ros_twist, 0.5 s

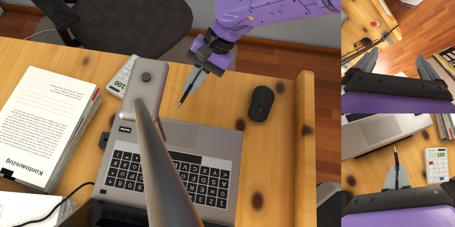R 366 -689 100, 57 7 -82, 46 -85 25, 9. L 515 -91 348, 0 0 -100, 0 100 0, 94. Camera 594 -416 712, -22 -36 -91, -83 56 -2

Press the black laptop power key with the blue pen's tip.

right_twist: {linear: {x: 0.090, y: 0.022, z: 0.041}, angular: {x: -0.79, y: -0.33, z: 0.61}}
right_gripper: {position: 0.000}
left_twist: {linear: {x: 0.000, y: 0.000, z: 0.000}, angular: {x: 0.00, y: 0.00, z: 0.00}}
left_gripper: {position: 0.094}
